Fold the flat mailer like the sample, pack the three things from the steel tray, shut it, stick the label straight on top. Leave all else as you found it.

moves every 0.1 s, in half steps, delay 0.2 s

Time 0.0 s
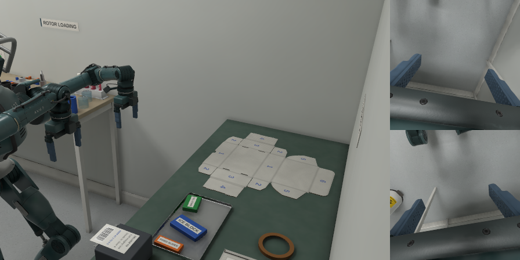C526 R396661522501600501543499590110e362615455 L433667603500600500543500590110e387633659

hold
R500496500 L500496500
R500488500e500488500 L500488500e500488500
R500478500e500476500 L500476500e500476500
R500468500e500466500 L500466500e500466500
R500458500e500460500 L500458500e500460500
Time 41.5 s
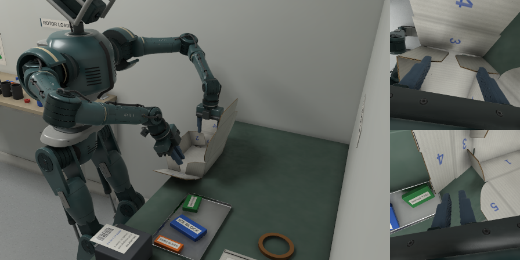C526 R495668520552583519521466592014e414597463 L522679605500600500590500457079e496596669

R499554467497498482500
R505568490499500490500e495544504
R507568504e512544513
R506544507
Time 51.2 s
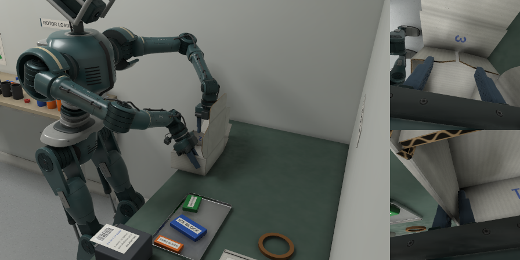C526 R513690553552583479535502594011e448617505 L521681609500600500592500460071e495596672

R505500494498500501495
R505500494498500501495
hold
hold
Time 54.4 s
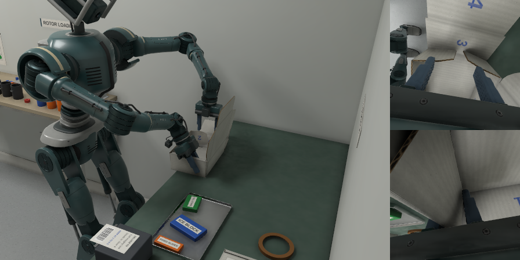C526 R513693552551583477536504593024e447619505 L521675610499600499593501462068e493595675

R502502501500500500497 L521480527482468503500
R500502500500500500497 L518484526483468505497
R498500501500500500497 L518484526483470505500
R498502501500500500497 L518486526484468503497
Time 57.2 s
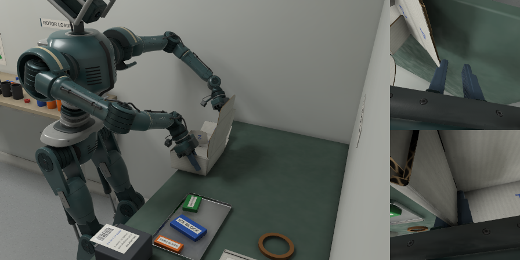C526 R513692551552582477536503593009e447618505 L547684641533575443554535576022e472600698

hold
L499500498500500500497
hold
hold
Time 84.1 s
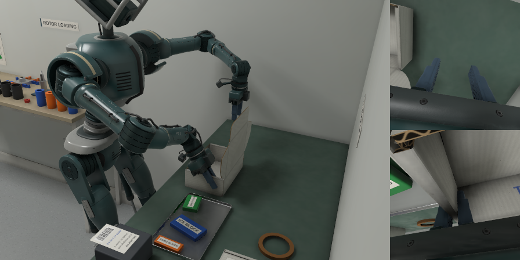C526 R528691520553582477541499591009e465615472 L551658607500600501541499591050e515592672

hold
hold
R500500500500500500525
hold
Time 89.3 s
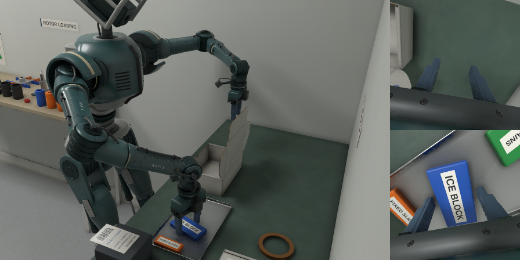C526 R504697470500600500566500575072e438611450 L550658607500600501541499591050e515592672

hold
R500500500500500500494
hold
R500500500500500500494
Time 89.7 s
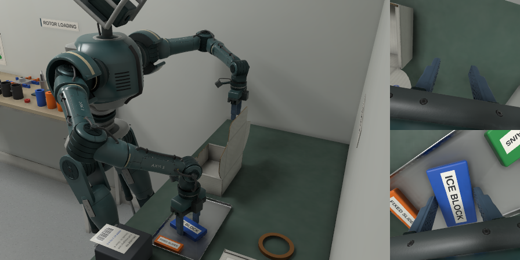C526 R504697470500600500566500575058e438611450 L550658607500600501541499591050e515592672

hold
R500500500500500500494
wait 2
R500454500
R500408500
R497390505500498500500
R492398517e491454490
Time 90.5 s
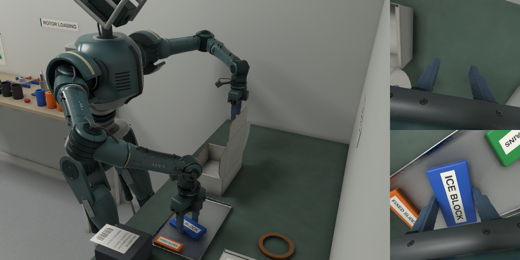C526 R504690470501600500566500575058e436607448 L550658607500600501541499591050e515592672

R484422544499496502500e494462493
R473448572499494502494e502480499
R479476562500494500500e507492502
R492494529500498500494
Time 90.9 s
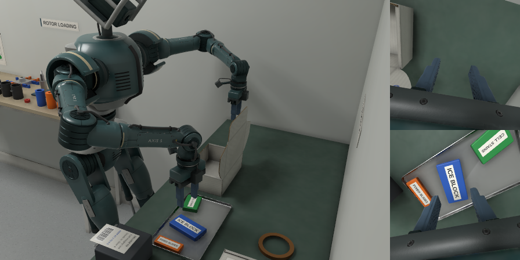C526 R502672475500600500565500576052e434600447 L550658607500600501541499591050e515592672

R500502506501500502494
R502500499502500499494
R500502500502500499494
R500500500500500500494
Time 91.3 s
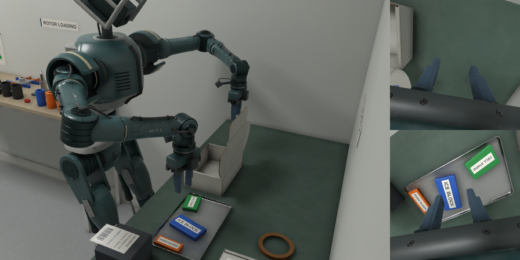C526 R499669484500600500563500578037e435599447 L550658607500600501541499591050e515592672

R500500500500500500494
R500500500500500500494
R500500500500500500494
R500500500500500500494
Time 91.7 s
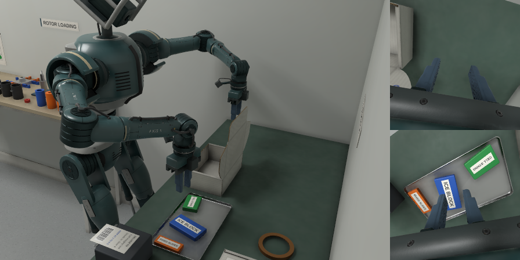C526 R499669484500600500563500578025e435599447 L550658607500600501541499591050e515592672

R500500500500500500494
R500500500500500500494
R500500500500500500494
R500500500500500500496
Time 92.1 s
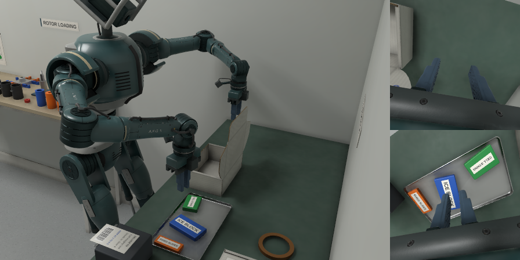C526 R499669484500600500563500578016e435599447 L550658607500600501541499591050e515592672

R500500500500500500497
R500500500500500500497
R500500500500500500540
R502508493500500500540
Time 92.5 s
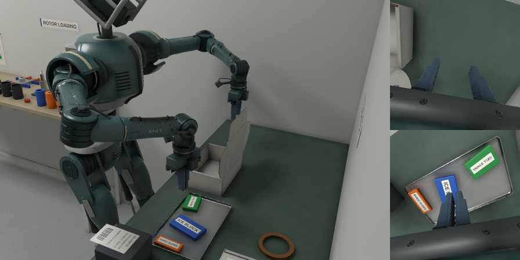C526 R499669484500600500563500578000e435599447 L550658607500600501541499591050e515592672

R506520486500502500540
R506526479500502500540
R506526479500502500540
R506524479500502500540
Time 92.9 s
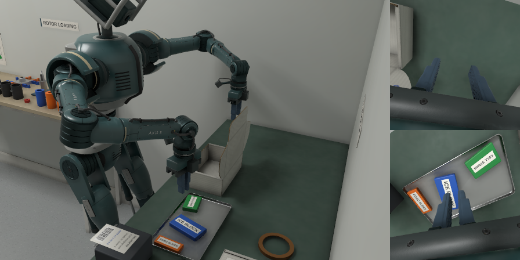C526 R500672482500600500563500577021e435600447 L550658607500600501541499591050e515592672

R507524481500500500538
R507526481500502500500
R507526481
R509524481
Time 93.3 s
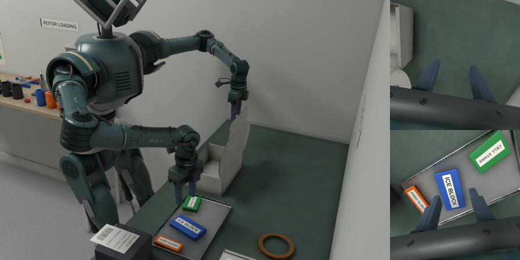C526 R501677477500600500564500577057e435603447 L550658607500600501541499591050e515592672

R506524479500502500500
R506524479
R507524481
R505516488
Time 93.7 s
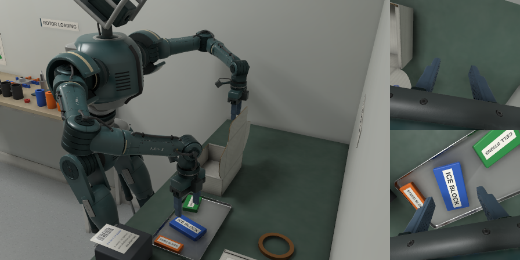C526 R503682473500600500565500576073e435605448 L550658607500600501541499591050e515592672

hold
hold
R501528502500498500500
R499554502500496500500
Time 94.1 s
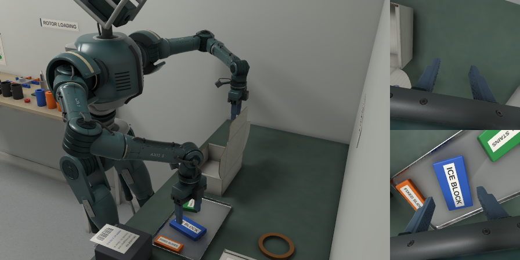C526 R504685470500600500565500576073e436606448 L550658607500600501541499591050e515592672

R496548501e508514506
R500528500
R500522500
R498522501
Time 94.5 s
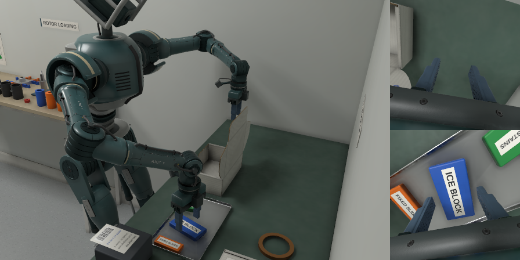C526 R503694471500600500564500577073e438609449 L550658607500600501541499591050e515592672

R500512500
hold
R500500500
R500500500500500500460
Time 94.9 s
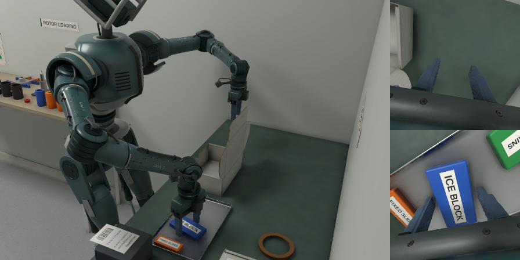C526 R503698471500600500564500577073e438611450 L550658607500600501541499591050e515592672

R500500500500500500460
R500500500500500500460
R500500500500500500460
R500500500500500500490
R500500500500500500490
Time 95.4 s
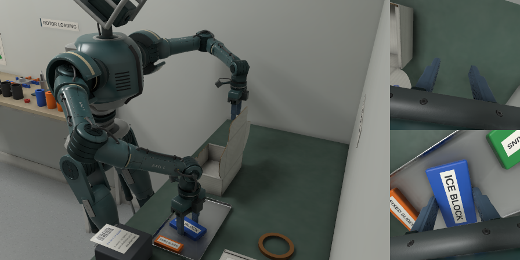C526 R503698471500600500564500577058e438611450 L550658607500600501541499591050e515592672

R500500500500500500490
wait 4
R500480500
R500456500
R499428498
R499408502
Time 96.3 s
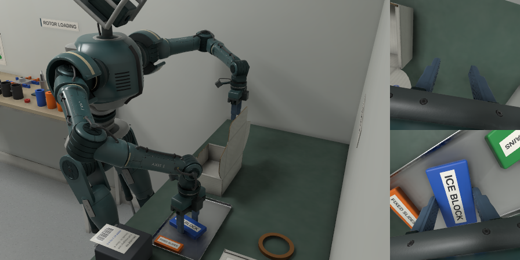C526 R503693471500600500564500577057e437609449 L550658607500600501541499591050e515592672

R494402516500498500500e488454489
R487412533500496500500
R478440559501496502500
R475468584501494502500
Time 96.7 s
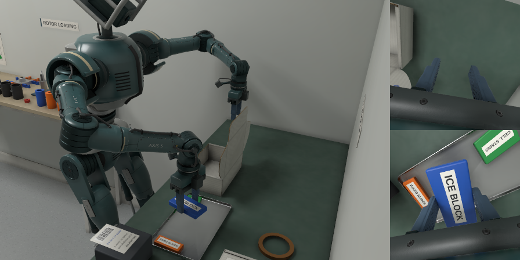C526 R502673474501600500563500578057e434600447 L550658607500600501541499591050e515592672

R481488597500492500500
R496496601500492500500
R517502599500492500500e568506534
R534504596500492500500e580504545
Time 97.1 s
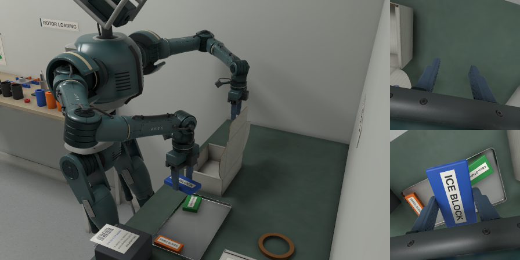C526 R499669495500600500559500581057e440600449 L550658607500600501541499591050e515592672

R544504593500492500500e583506555
R548502592500492500500e578508561
R548502592502492499500e573506566
R546502593502492499500
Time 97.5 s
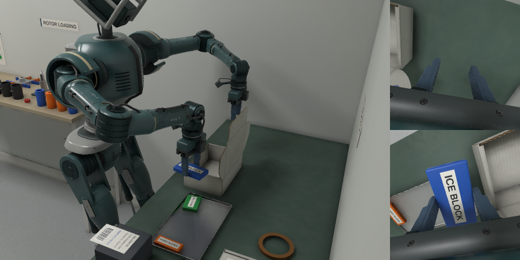C526 R506669513500600499554501584057e454601457 L550658607500600501541499591050e515592672

R547502590500492500500
R548502592499492498500
R548504592499492498500
R548502592502492499500
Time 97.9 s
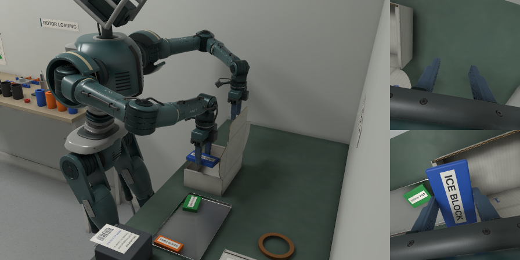C526 R517670534499600500549501587057e469603473 L550658607500600501541499591050e515592672

R548502592502492499500e540504595
R545508589499494498500e532502597
R538530574499494498500e522514589
R528558552
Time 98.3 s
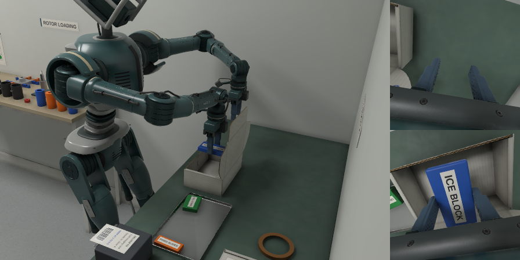C526 R528671557500600500544501590057e482605499 L550658607500600501541499591050e515592672

R516584527502498499500
R506594507
R501580498
R499556498
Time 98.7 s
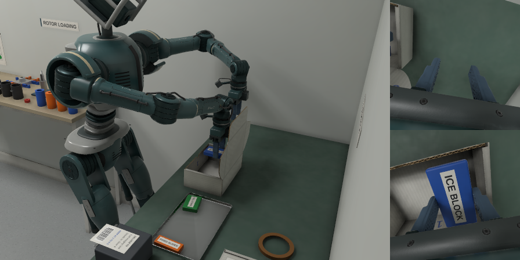C526 R532685565499600500542500591057e483611511 L550658607500600501541499591050e515592672

R499538498
R499528498500500500510
R500514500500500500507
R500504500
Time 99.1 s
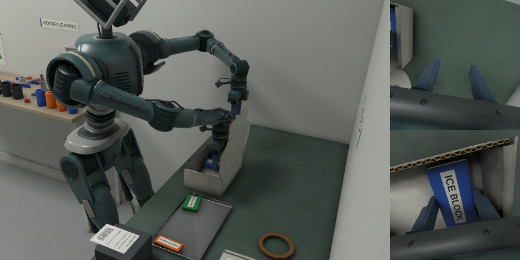C526 R532697564500600500541500591059e480620514 L550658607500600501541499591050e515592672

hold
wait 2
R500452500e508470483
R499406498e514444469
R498388494e513438465
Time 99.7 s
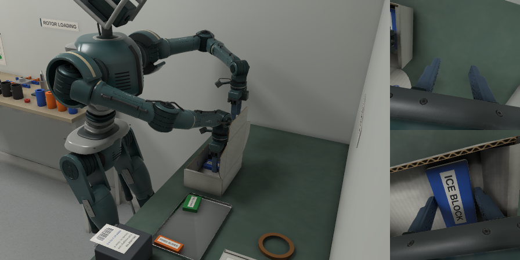C526 R532694565500600500541500591064e481618513 L550658607500600501541499591050e515592672

R493396490e509442466
R479428458e497460438
R461462424500500500492e481478406
R451484404e469488392
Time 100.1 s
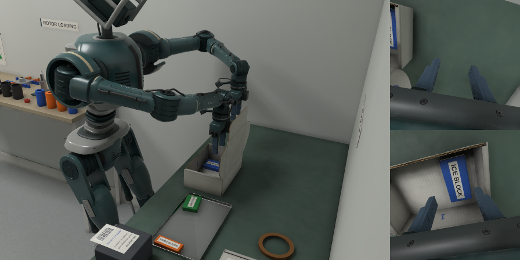C526 R530673561500600500541500591064e482606503 L550658608500600501541499591050e515592672

R451492402500502500500e459488395
R451498402499502502492
R451498402
R450500400
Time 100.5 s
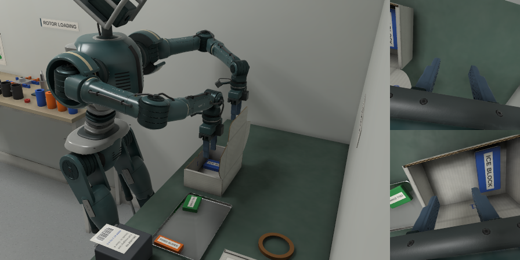C526 R519670539500600500542500591048e474603480 L550658607500600501541499591050e515592672

R450498400500500500500
R451496402500502500500e428486423
R451496404e423484431
R449496404e419488438
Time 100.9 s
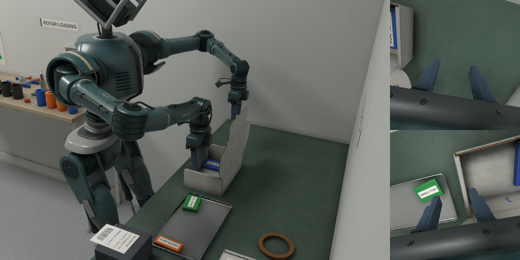C526 R508669517501600500543500590048e459601461 L550658607500600501541499591050e515592672

R451498404e415488444
R457498402
R465500400
R474502397500502500500
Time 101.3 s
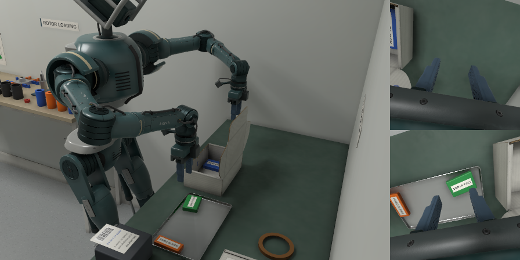C526 R498669495500600500543500590048e440599449 L550658607500600501541499591050e515592672

R481504393
R483504392
R486506394e449492488
R487518398500502500500e460498493
